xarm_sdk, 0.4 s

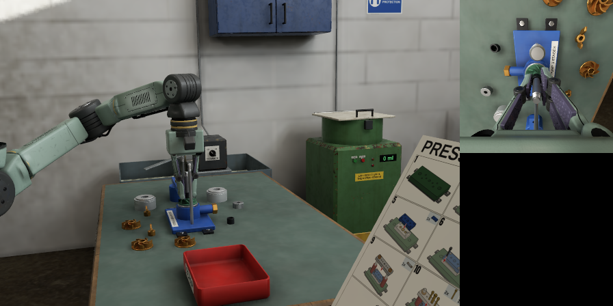R 694 -16 81, 0 0 -100, -100 -4 0, 16. Base. Camera 582 -1113 370, 19 96 -18, 98 -20 -3
arm.set_servo_cartesian([694.0, -16.3, 80.9, -180.0, 0.1, -87.9])
arm.set_gripper_position(111)
base.move(0.0, 0.0, 0.0)

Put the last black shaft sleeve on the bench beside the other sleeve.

arm.set_servo_cartesian([696.3, -16.2, 157.3, -180.1, 0.0, -87.9])
arm.set_gripper_position(1)
base.move(-0.1, -0.1, 0.0)
